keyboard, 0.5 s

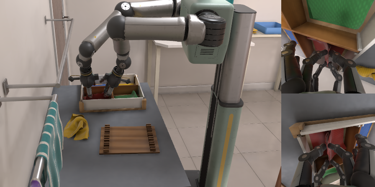R -252 721 1453, 4 94 33, -16 -32 93, 1, tips 0 -13 145, 23 78 145, 0 6 147, -23 78 145. L -171 723 1468, -43 87 23, 15 32 -93, 1, tips 0 10 146, 23 -88 140, 0 -8 147, -23 -88 140. Base. Camera 800, 1 44 90, 100 -3 0

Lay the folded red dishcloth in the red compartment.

R> d1 f3 s9 k1 x1 L> d2 f4 s10 k1 x1
